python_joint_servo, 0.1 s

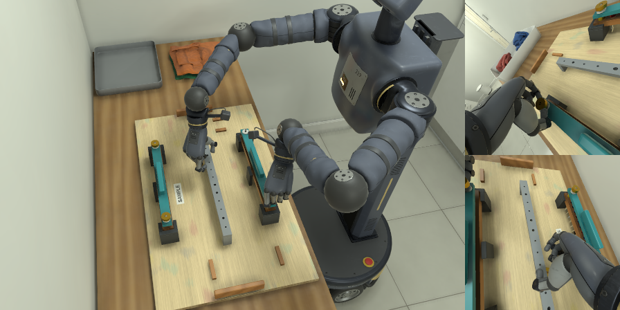R joints 82 15 -92 68 94 -66 6, 567 10 97, -37 -13 -92, 59 74 -34, 27, tips 16 18 108, 16 77 109, 6 43 75, -10 40 66, -21 39 59. L joints 93 40 -113 128 59 -106 150, 423 214 104, 1 2 -100, -51 -86 -3, 10, tips 18 -29 106, 18 -64 107, 7 -45 63, -10 -43 56, -22 -42 51. Torso joints 688. Base. Camera 721 911 1143, -16 -65 -75, -97 23 1
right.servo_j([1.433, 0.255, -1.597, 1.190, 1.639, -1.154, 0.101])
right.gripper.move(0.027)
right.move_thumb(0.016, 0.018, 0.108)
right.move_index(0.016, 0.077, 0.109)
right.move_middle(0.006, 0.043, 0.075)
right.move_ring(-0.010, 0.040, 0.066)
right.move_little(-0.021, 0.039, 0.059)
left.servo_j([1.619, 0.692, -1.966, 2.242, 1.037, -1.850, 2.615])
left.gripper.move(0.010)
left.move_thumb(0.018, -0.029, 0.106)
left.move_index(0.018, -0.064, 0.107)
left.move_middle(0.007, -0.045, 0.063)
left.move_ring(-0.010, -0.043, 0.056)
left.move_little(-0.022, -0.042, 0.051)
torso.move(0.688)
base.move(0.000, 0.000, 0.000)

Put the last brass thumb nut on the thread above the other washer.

right.servo_j([1.355, 0.282, -1.513, 1.090, 1.711, -1.122, -0.305])
right.gripper.move(0.021)
right.move_thumb(0.017, 0.022, 0.106)
right.move_index(0.017, 0.073, 0.107)
right.move_middle(0.006, 0.043, 0.073)
right.move_ring(-0.011, 0.040, 0.066)
right.move_little(-0.021, 0.039, 0.060)
left.servo_j([1.619, 0.692, -1.967, 2.241, 1.036, -1.850, 2.614])
left.gripper.move(0.000)
left.move_thumb(0.017, -0.034, 0.104)
left.move_index(0.019, -0.057, 0.105)
left.move_middle(0.007, -0.044, 0.063)
left.move_little(-0.021, -0.041, 0.052)
